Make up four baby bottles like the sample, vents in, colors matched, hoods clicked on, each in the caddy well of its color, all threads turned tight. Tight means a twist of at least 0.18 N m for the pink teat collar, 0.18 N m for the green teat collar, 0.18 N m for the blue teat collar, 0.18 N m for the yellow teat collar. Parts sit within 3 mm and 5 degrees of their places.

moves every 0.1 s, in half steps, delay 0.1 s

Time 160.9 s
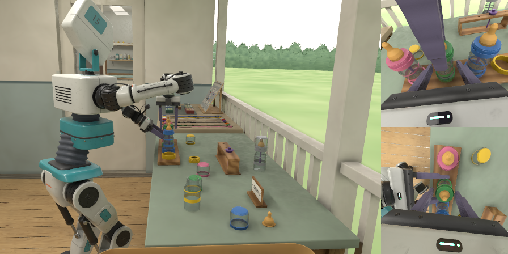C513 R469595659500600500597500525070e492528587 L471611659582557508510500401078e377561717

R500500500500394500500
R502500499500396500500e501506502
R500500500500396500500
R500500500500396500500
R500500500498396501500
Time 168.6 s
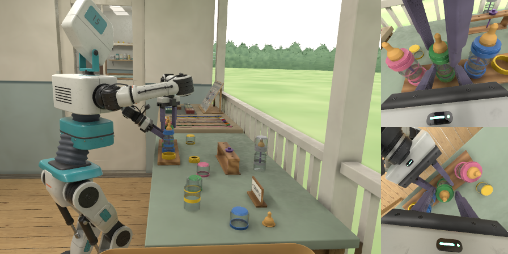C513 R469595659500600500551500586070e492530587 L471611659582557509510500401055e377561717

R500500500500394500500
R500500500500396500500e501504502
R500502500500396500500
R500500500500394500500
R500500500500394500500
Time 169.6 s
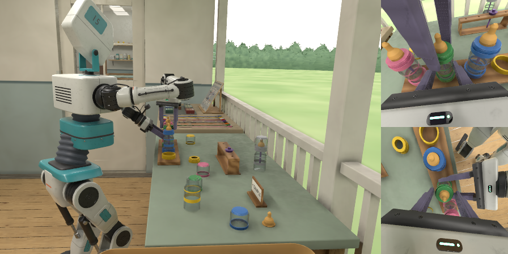C513 R469595659500600500401500513070e493534588 L471611659582557509510500401055e377561717

R500500500500478500500
hold
R500500500500502500460
R500500500500502500460
R500500500500500500460
hold
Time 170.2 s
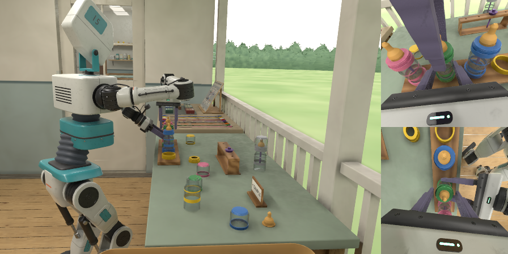C513 R469595659500600500400500504070e493534588 L471611659582557509510500401055e377561717

R500500500500500500460
R500500500500500500490
R500500500500500500490
R500500500500500500490
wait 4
R500500500500546500504 L500500500500500500504
R500502500500590500500e498488501
R500500500500606500500
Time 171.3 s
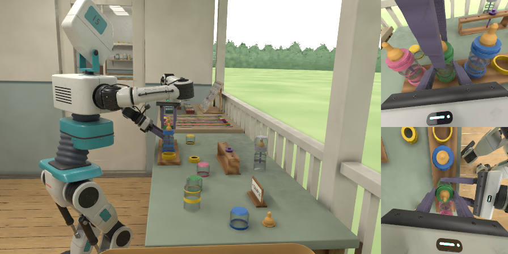C513 R469595659500600500404500527056e493533587 L471611659582557509510500401055e377561717

R500500500500608500500
R500500500500608500500
R500500500500608500500
R500500500500608500500e498490501
R500500500500608500500
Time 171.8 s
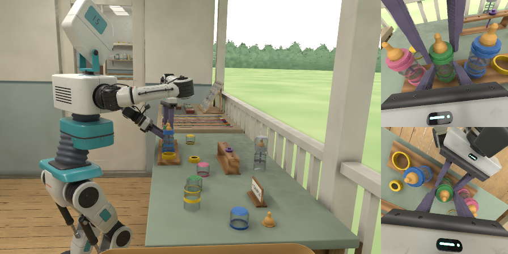C513 R469595659500600500472500596056e492531587 L471611659582557508510500401055e377561717

R500500500500608500500
R500500500500608500500e499488496
R500500500500608500500
R500500500500608500500
R500500500500608500500
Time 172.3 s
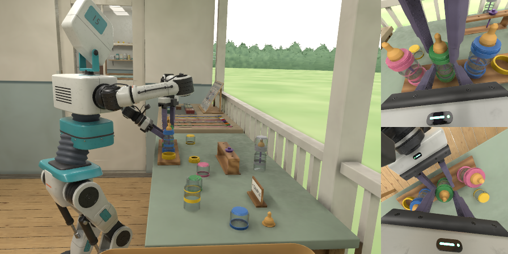C513 R469595659500600500568500574056e492529587 L471611659582557508510500401055e377561717

R500500500500608500500e498488499
R500500500500608500500
R500500500500608500500
R500500500500608500500
R500500500500608500500e498488499
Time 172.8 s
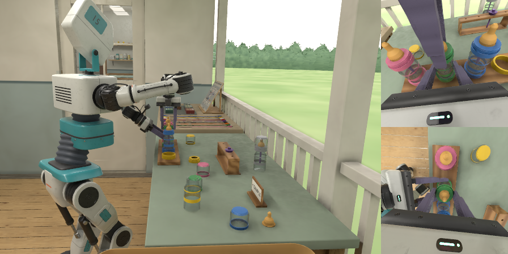C513 R469595659500600500598500481056e492527587 L471611659582557508510500401055e377561717

R500500500500608500500
R500500500500606500500
R500500500500606500500e496486501
R500500500500608500500
R500500500500610500500
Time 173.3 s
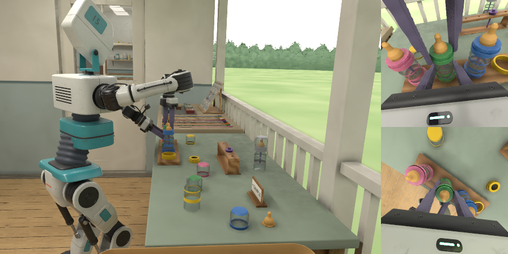C513 R469596659500600500536500407056e491523587 L471611659582557508510500400055e377561717

R500500500500612500500
R500500500500612500500e494484502
R501500502500608500504
R501500502500584500500 L500500500500496500504
R501500502500560500504
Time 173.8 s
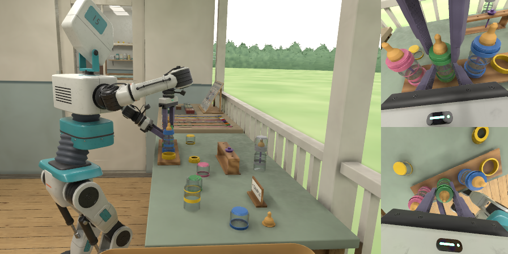C513 R469596658500600500444500417057e490520587 L471611659582557506508500400054e376561717

R501500502500540500504 L500500500
R501500502500528500500
R501500502500520500500
R502500501500516500500
R502500501
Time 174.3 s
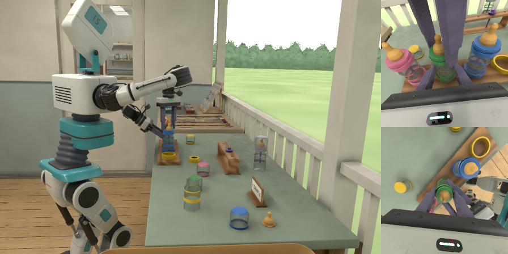C513 R469596658500600500423499436057e490520587 L471611659582557508510500400054e377561717

R502500501502506499504
hold
hold
hold
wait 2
R502500501499504498514 L500500500500496500524
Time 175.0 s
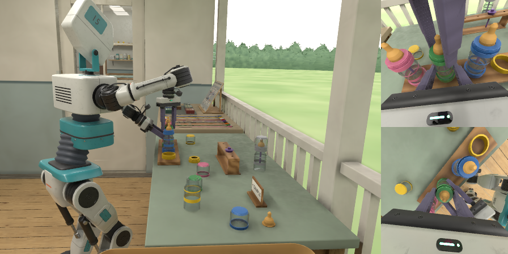C513 R469596658500600500421500438056e490520587 L471611659582557507509500400054e377561717

hold
hold
hold
hold
hold
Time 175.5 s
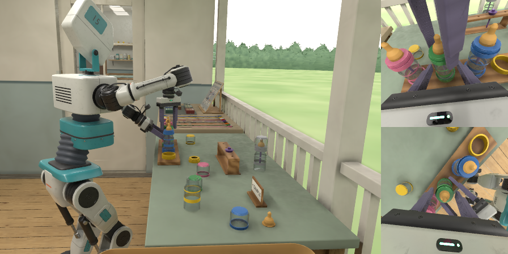C513 R469596659500600500420500440070e490520587 L471611659581557508510500401078e377561717

R500488500 L489494499
R500466500 L467486495
R500440500 L448476495501500502500
R498418501 L440472495500500508500e488474516
R509416489 L449480497499500517500e497460511
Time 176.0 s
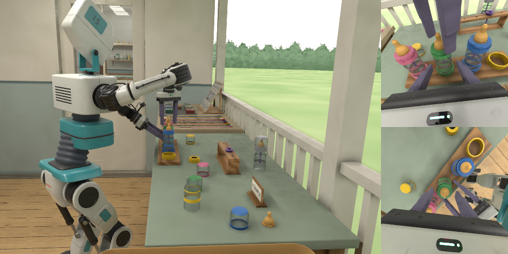C513 R469583659500600500420500440070e488515586 L461606658580559508510500401078e375559719

R532432467 L468492499496500528500e507458502
R547460456 L482498497496500535500
R547490456 L486498496497500537500
R534506467e503508463 L483500499497500537500
R514506483 L480500498497500537500
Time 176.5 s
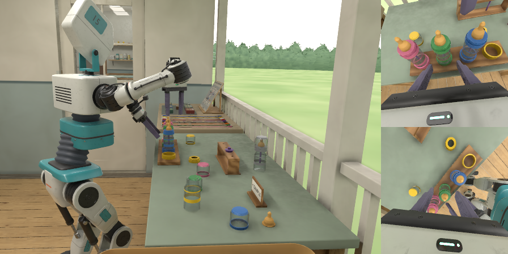C513 R479575649500600500420500440070e488515575 L455605657559581506510500401078e378549718

R503502497500500500500 L479500498496500535500
L479502498496500535500
L479504498497500537500
L478502496497500537500
L479502498496500535500
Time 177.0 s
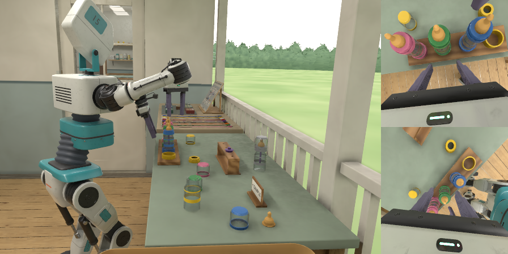C513 R479575649500600500420500440070e488515574 L449605657528596503510500401078e383544713

L479504498496500535500
L480506498497500532500
L487506498496500528500
L491504499498500520500
L496502499
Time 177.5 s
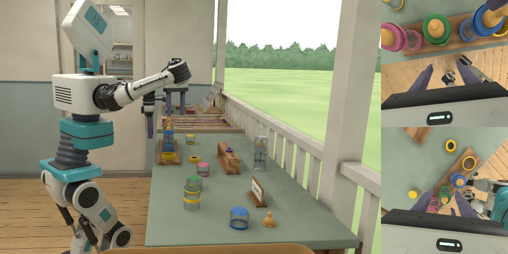C513 R479575649500600500420500440070e488515574 L445606656502600500510499401078e388544708

L498500501501500502500
L500500500
hold
B498500496
B489500486
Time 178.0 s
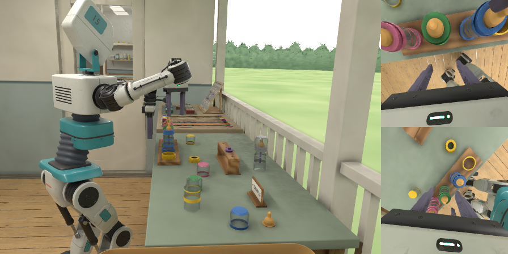C513 R479575648500600500420500440070e488515574 L444607656500600500509500400078e389545706

B477500472
B466501458
R498496494 B456502447
R499498496 L499500498 B449503438
B444504431
